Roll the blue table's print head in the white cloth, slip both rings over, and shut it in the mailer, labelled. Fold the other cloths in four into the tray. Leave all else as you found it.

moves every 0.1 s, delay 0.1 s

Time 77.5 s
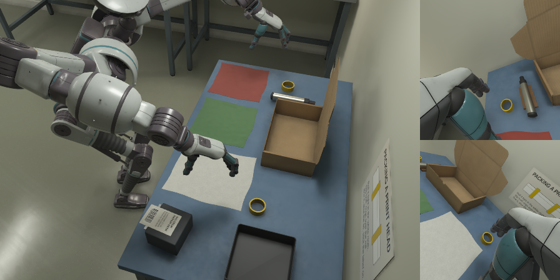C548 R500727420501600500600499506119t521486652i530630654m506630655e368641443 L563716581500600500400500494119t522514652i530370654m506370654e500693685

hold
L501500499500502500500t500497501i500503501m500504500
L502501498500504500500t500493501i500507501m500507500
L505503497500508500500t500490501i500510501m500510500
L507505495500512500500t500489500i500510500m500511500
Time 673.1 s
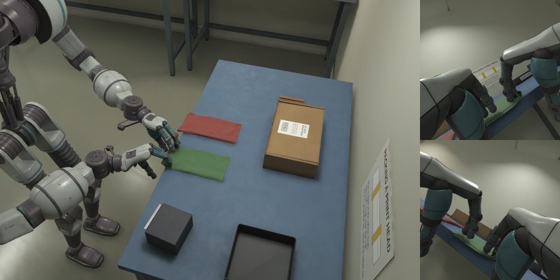C548 R457775464576564508564423507074t511474646i530568655m506569655e327745368 L462771484559564451451576541074t510526645i530432655m506432654e344748609

hold
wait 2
R500501500 L500501500
R500502500
R500503500 L500503500
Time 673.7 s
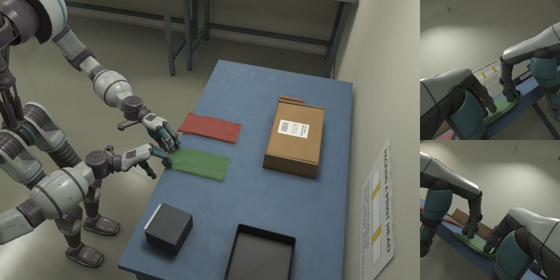C548 R457775464576564508564423507074t511474646i530568655m506569655e327745368 L462772484559565451451576541074t510526645i530432655m506432654e344748608

R500503500 L500503500
R500504500 L500503500
L500502500
R501504500
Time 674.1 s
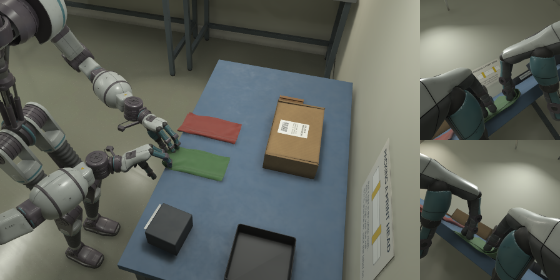C548 R457775464576564508564423507075t511474646i530569655m505570655e326746369 L462773484559564451451576541074t510526645i530432655m506431655e343748607

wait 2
R501503500
L501501499
L501502500
R500502500 L500503500
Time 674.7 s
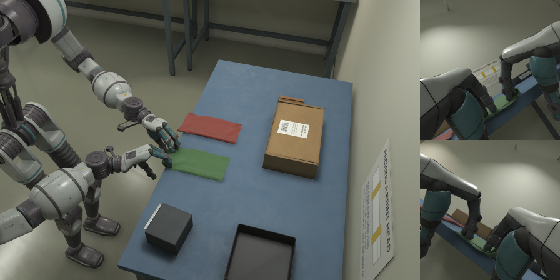C548 R457775464576564508564423507076t511474646i530570655m505570655e326746369 L462773484559564451451576541075t510526645i530431655m506431655e342749607

R499502501 L499503500
R498502501 L498502500
R498502501 L498502500
R498502501 L498502501
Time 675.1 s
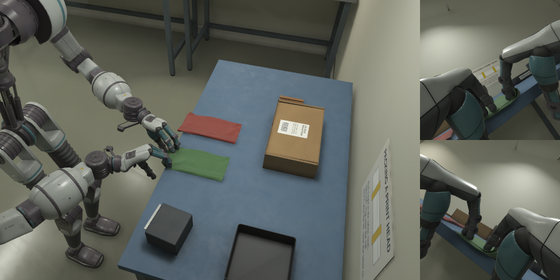C548 R456775464576564508564423507076t511474646i530570655m505571656e326746369 L461773485559564451451577541076t510526645i530430655m506429655e341749606

R498502501 L498502501
hold
hold
R500502500
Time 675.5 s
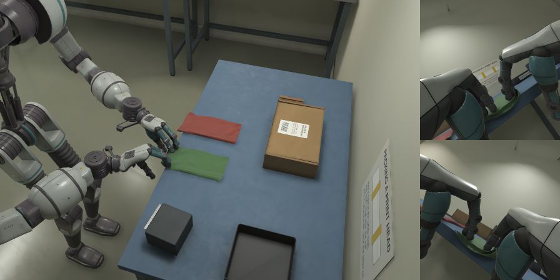C548 R455775465576564508564423507076t511474646i530570655m505571656e325746369 L461773485559564451451577541076t510526645i530430655m506429656e340749606

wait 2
Lt501487506
Lt503483506
Lt504477507
Lt504472507
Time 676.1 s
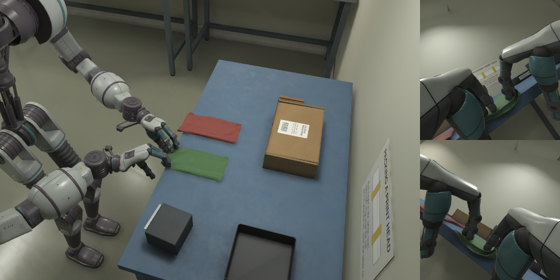C548 R455775465576564508564423507076t511474646i530570655m505571656e325746369 L461773485559564451451577541060t512510651i530430655m506429656e340749606

Lt503474505
Lt503473503
Lt504470500
Lt505471498
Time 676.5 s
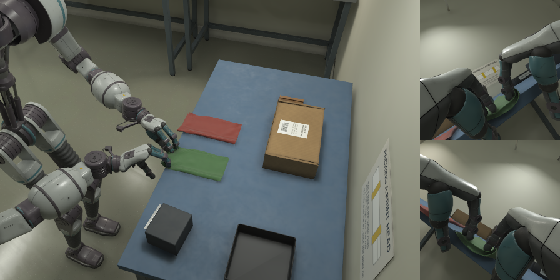C548 R455775465576564508564423507076t511474646i530570655m505571656e325746369 L461773485559564451451577541026t517476657i530430655m506429656e340749606

Lt505472496
Lt505475494
Lt504480493
Lt504484493
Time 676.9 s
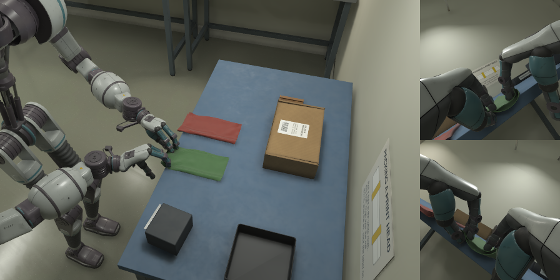C548 R455775465576564508564423507076t511474646i530570655m505571656e325746369 L461773485559564451451577541000t522448652i530429656m506429656e340749606

L500502500t503486493
hold
Rt501510504
Rt503517506
Rt504521506
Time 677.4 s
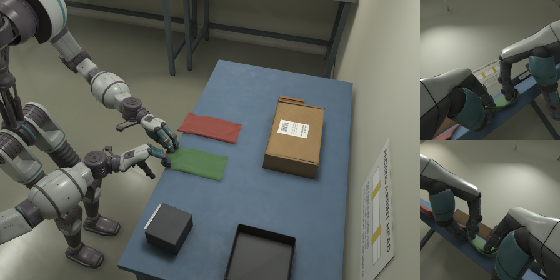C548 R455775465576564508564423507071t511479648i530570655m505571656e325746369 L461773485559564451451577541000t523444650i530426656m506428656e340749606

Rt504527507
Rt502525505
Rt503527503
Rt504529500
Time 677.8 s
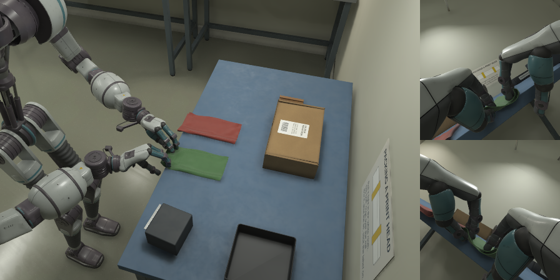C548 R455775465576564508564423507041t515509656i530570655m505571656e325746369 L461773485559564451451577541000t523444650i530426656m506428656e340749606

Rt505528498
Rt505528496
Rt505527494
Rt505526491
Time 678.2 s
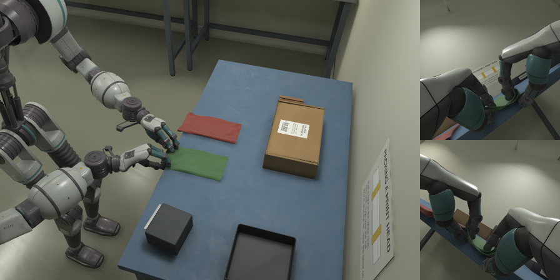C548 R455775465576564508564423507006t521544653i530570655m505571656e325746369 L461773485559564451451577541000t523444650i530426656m506428656e340749606

Rt505524490
Rt505527487
Rt504527486
Rt503527485
